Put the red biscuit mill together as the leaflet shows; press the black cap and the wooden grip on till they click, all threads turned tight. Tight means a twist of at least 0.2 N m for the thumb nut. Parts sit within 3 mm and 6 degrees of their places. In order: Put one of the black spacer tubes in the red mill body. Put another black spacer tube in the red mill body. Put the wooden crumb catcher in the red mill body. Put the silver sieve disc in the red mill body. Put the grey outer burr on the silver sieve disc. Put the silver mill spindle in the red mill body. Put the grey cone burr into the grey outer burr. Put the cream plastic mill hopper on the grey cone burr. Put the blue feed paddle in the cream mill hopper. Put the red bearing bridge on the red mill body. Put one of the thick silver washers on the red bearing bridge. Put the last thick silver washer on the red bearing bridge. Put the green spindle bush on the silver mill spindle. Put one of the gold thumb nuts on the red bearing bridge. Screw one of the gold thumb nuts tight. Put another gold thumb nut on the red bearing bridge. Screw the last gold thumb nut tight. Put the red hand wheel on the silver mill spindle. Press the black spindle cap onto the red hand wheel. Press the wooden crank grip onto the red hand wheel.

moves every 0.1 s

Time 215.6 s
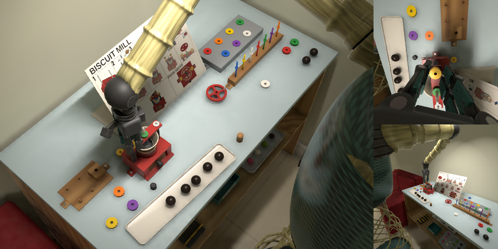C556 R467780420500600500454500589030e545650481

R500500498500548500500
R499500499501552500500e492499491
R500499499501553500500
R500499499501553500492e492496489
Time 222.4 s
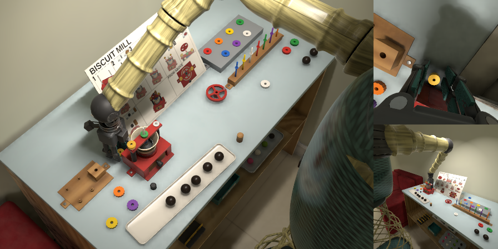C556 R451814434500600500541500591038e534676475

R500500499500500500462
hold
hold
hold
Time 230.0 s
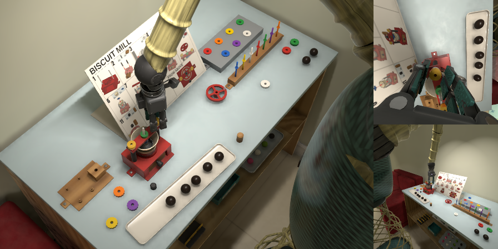C556 R485780440500600500535500406036e545616458

R501500499500500500480
hold
hold
hold
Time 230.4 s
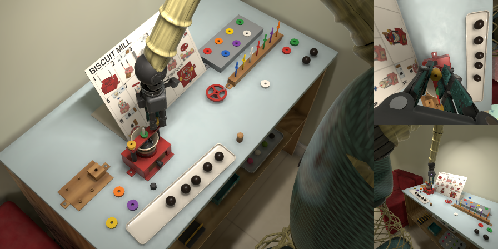C556 R485779440500600500535500406022e546616458

R500500498500503500500
R500500498500523500493
R500500498501544500504
R500500497501554500500
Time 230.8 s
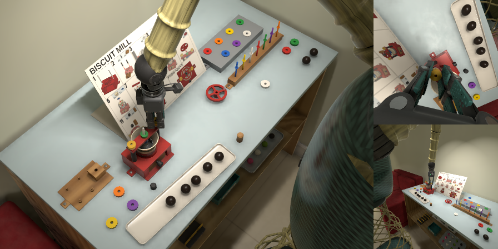C556 R485780440500600500492500400022e543614452

R500500498500555500500e485504479
R500500498500555500500e485506480
R500500498501552500500
R500500498501533500500
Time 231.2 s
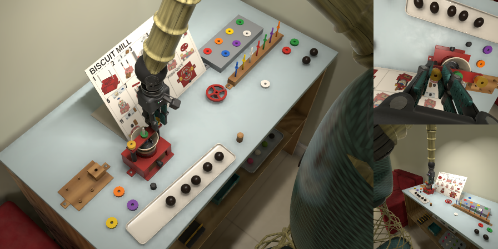C556 R485780440500600500429500429022e538610438

hold
R500500499
hold
R500500499500496500511
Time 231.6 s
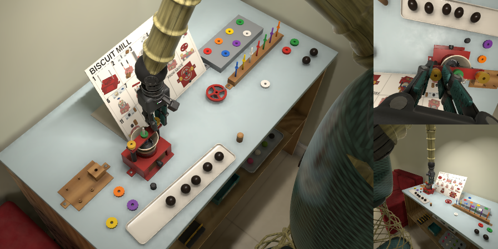C556 R485780440500600500423500437022e537610436

R500500499500477500500e501515527
R500500499501457500500
R501500499501448500500e507520542
R501500498500446500500
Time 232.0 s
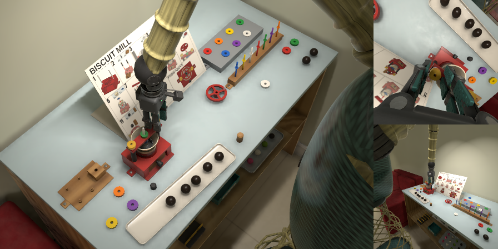C556 R485779440500600500475500403034e540611445

R501501499500446500500
R501501499500446500500
R501501498500446500500
R501501498500447501500e512531546
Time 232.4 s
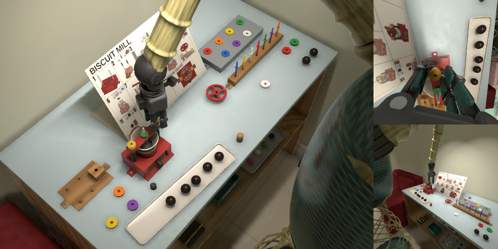C556 R485780440501600500553500415034e546617460

R501500498500447501500
R501501499500446500500
R500501499500446500500e511535539
R500501498500447501500
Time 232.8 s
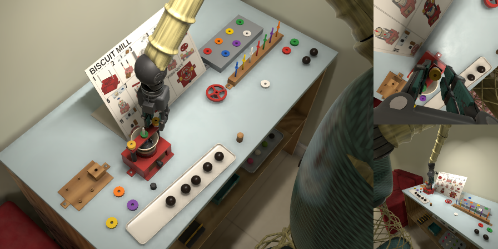C556 R485779440500600500598500480034e552624474

R501500498500447501500e509533530
R501501498500446500500
R501501498500446500500e507533526
R500501498500447501500
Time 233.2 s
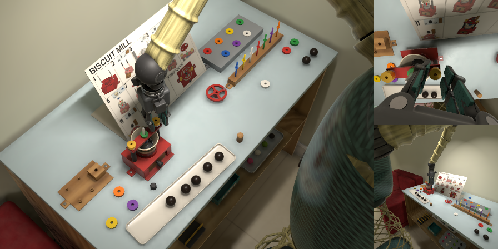C556 R485779440500600500582500557034e557632484

R501501498500448501500e505529519
R501500498500448500500
R501500498500448500500e503527515
R500501499500451501496
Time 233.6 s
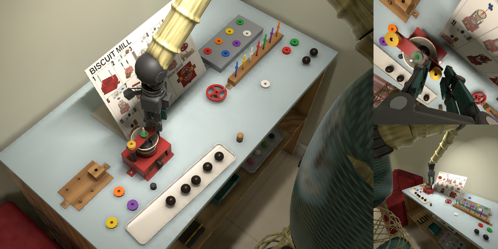C556 R485779440500600499518501598033e561639490

R500501498500484500500e497519506
R500501498501524500483
R500500497501546500500e489501492
R501500498500552500500
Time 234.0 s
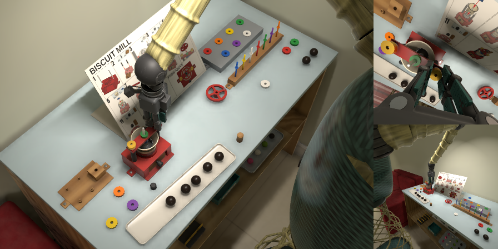C556 R484780440500600500550500586022e560638490

R501500498500553500500e489498490
R501500498500554500493
R501499498500554500504e487496486
R501499498501554499500
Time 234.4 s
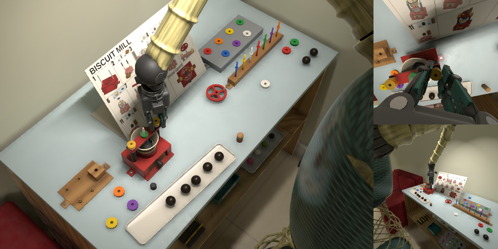C556 R484780440499600500594501533022e556631483

R501499499500554499500e486496485
R501499498500554500500e486497485
R501499499501554499500
R501499498501554499500e484496479
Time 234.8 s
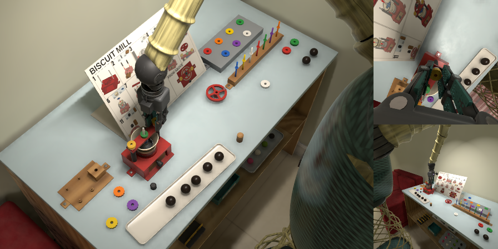C556 R484780440499600499584500446022e551624473

R501499498501554499500
R501499498501554499500
R501499498500554499500
R501499498500554499500e485501480
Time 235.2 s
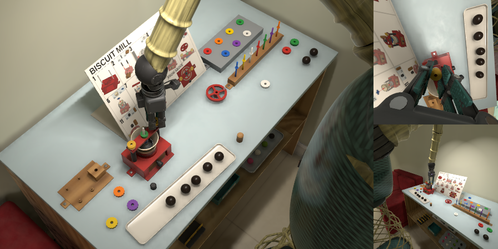C556 R484780440500600500528500404022e545616458

R501498498500553499500
R501498498500553499500
R501498498500554499500
R501498498500554499500e486506483
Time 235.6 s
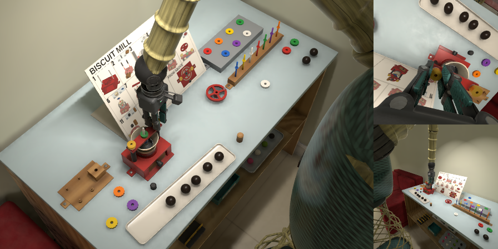C556 R485780440500600500441500419022e540612443

R501498498500539500500
R501498498500517500500
R501498498500504500500
hold
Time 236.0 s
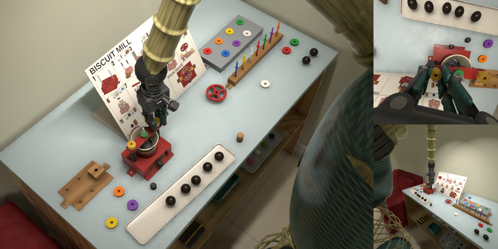C556 R485780440500600500422500437022e538610438

R501498498500499500512
R501498497500485500500
R501498497500464500500
R501500499500450500500e508520543
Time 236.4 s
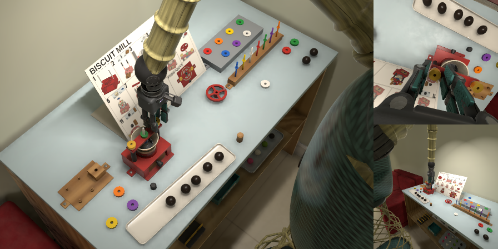C556 R485779440500600500440500420034e539611441

R501501500501446500500e509524547
R501501500501446500500
R501501498500447500500
R500501498500447500500
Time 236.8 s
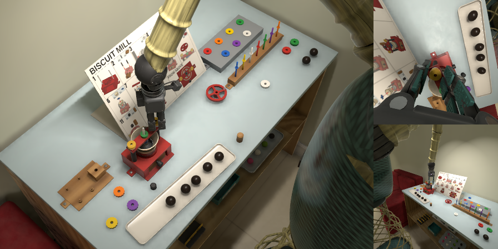C556 R485779440500600500527500404034e545615456

R501501498500447500500
R501500499500446500500e512533544
R501501498500446500500
R500501498500447501500e511534538
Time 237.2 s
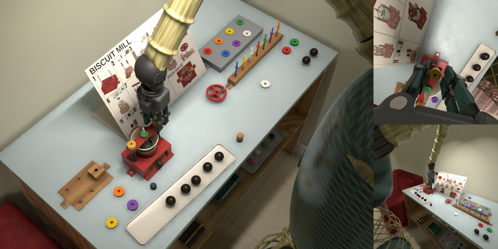C556 R485779440500600500589500454034e551622471

R501501498500447501500
R501500499500446500500e510533532
R501501498500446500500
R500501498500447500500e507532525
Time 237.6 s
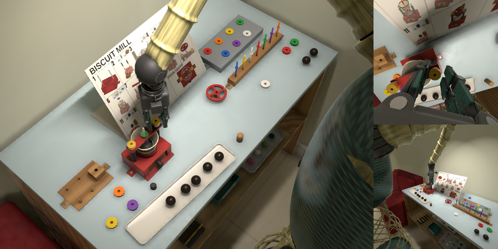C556 R485779440500600500597500522034e556630482

R500501498500447501500
R501501498500447501500e506528520
R501501498500447500500
R500500498500448500500e503527515
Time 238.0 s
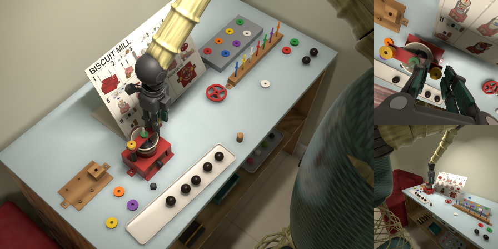C556 R485780440500600500543500590034e560638489

R500501498500449500500
R501500498500468500496
R501500498500509500500e496511502
R500500498500540500486
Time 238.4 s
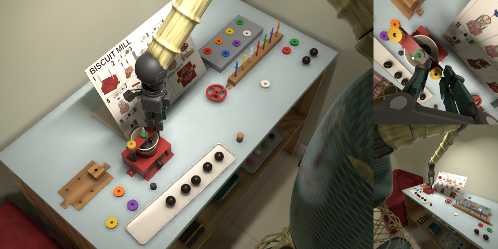C556 R485779440500600499526501596027e561641492

R500501498501550500500e489500492
R501500499501552500500
R501500498501553500500e488497489
R501500499501554500500
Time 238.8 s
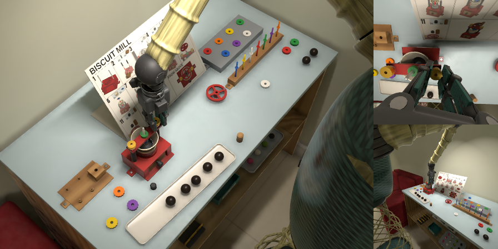C556 R484780440499600500587501550022e558635487

R501500499500554500493
R501500499500554499504e486497485
R501500499501554499500e486497485
R502500499501554499500
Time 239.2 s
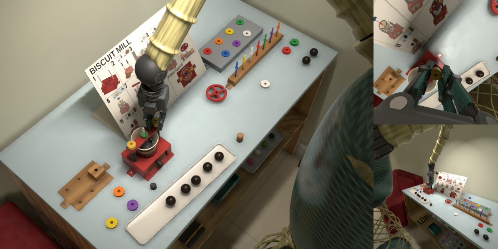C556 R484780440499600500596500471022e554627478

R502500499501554499500
R502500499501554499500e484497480
R502500498500554499500
R502500498500554499500
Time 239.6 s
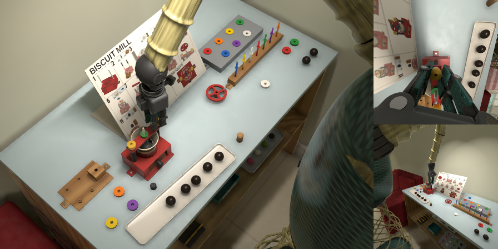C556 R484780440499600499545500411022e549619466

R502499498500554499500
R502499498500554498500
R502499498500554498500e484503480
R502499498500554499500
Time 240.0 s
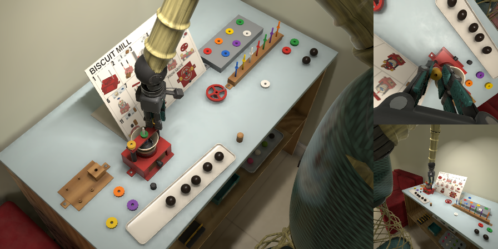C556 R484780440500600500466500406022e542613450

R501499498500553499500e485505481
R501499497500547499500
R501499497500527500500
hold
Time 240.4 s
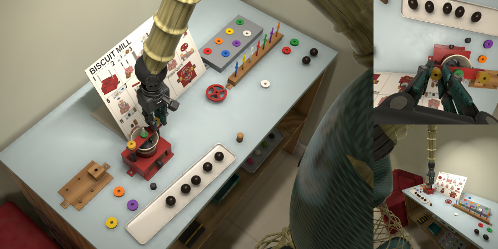C556 R485780440500600500422500437022e538611439

hold
R501499498500477500511e503516528
R501499497500455500500
R501499498500446500500
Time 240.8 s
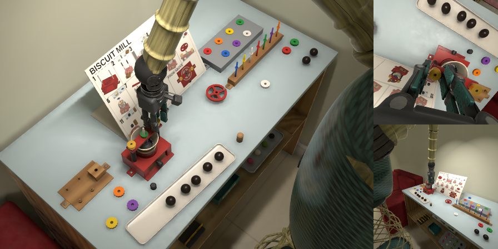C556 R485779440500600500455500411033e541612445

R502500499501445500500e510525547
R501501499501446500500
R500501499500446500500
R500501498500446500500
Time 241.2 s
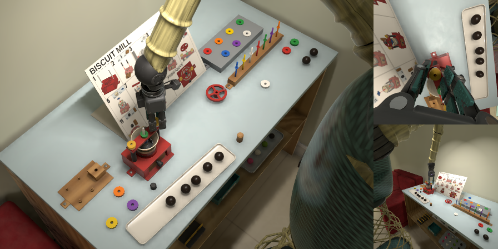C556 R485780440500600500525500403033e546617460

R501501499500447500500
R501501498500447500500e512534543
R500500498500446501500
R501501498500446501500
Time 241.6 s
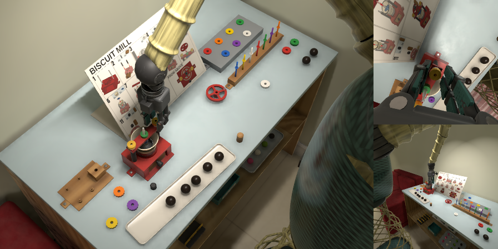C556 R485779440500600500588500452033e552624474

R501501498500447500500e509534532
R500501498500447500500
R500500499500446500500e507532525
R501501498500446500500
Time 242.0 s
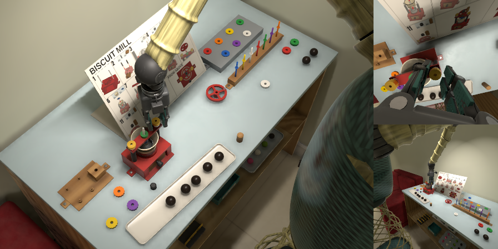C556 R485779440500600500592500540033e557632484

R501501498500447501500e505530520
R501501498500447501500
R501500498500448500500e504527516
R501501498500449500500
